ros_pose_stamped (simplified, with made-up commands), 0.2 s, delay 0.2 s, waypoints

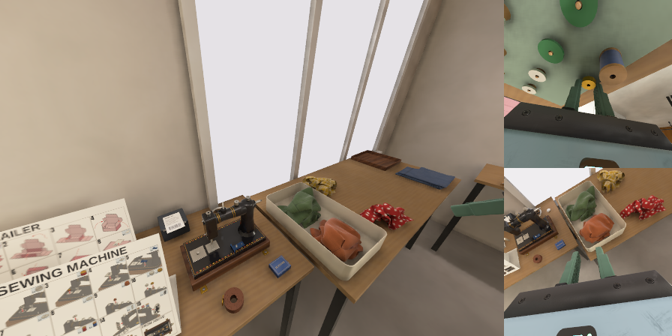R 376 -409 1249, 66 17 -73, 24 -97 -1, 30. L -17 736 832, -33 18 -93, -46 -89 -1, 24. Base. Camera 118 2 1463, 89 2 -45, 2 -100 0
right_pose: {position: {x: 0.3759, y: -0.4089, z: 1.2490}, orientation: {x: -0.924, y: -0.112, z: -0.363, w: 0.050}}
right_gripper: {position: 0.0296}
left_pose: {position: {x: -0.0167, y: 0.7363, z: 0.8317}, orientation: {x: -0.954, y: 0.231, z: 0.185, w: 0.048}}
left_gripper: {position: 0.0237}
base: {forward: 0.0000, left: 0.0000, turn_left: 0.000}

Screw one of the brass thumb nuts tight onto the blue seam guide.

right_pose: {position: {x: 0.3757, y: -0.4090, z: 1.2490}, orientation: {x: -0.924, y: -0.113, z: -0.362, w: 0.052}}
left_pose: {position: {x: -0.0162, y: 0.7358, z: 0.8472}, orientation: {x: -0.954, y: 0.231, z: 0.185, w: 0.048}}
left_gripper: {position: 0.0137}
base: {forward: -0.0001, left: 0.0000, turn_left: 0.000}
